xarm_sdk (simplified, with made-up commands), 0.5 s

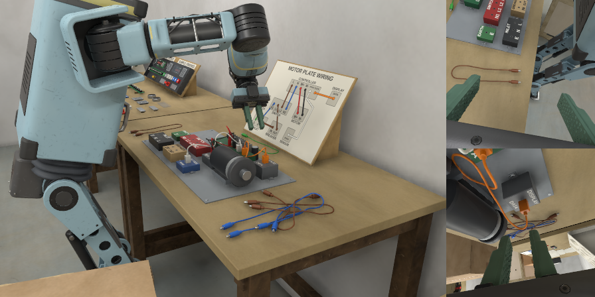R 446 -249 144, -16 -68 -72, 97 -23 0, 24. L 209 377 259, 1 -69 -72, -100 -1 1, 100. Base. Camera -190 -1262 518, 43 83 -35, 89 -46 0
right.set_servo_cartesian([446.1, -248.5, 144.1, 180.0, 43.9, 76.9])
right.set_gripper_position(184)
left.set_servo_cartesian([208.6, 377.3, 258.6, 179.5, -43.6, -88.8])
left.set_gripper_position(772)
base.move(0.0, 0.0, 0.0)

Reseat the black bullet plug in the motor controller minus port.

right.set_servo_cartesian([456.7, -188.5, 149.9, 180.4, 39.5, 38.9])
left.set_servo_cartesian([209.0, 377.2, 258.9, 179.6, -43.6, -88.9])
